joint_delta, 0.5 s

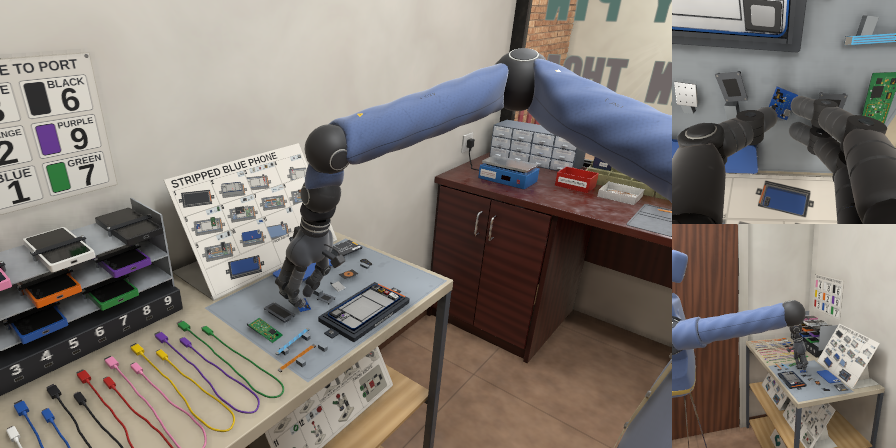R joints 106 18 -108 98 -70 0 74, 824 35 43, 24 4 -97, -11 99 1, 13, tips 0 -19 177, 15 16 178, -15 17 178. Torso joints 570. Base. Camera 84 557 636, 69 -58 -42, -65 -76 -1

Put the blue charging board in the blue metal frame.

R492493510508476461704501t500500500i500500500m500500500 B500500500
